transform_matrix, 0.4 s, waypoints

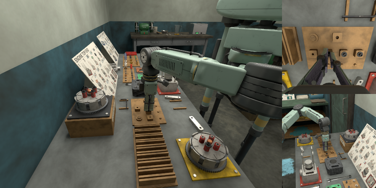R 518 -255 44, 0 -1 -100, -59 -81 0, 5. Base. Camera 903 116 431, -58 -64 -51, -75 67 1
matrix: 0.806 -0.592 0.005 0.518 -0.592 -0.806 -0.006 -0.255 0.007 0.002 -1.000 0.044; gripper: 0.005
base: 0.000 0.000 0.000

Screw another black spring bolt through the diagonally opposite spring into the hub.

matrix: 0.806 -0.592 0.005 0.518 -0.592 -0.806 -0.006 -0.255 0.008 0.002 -1.000 0.047; gripper: 0.000
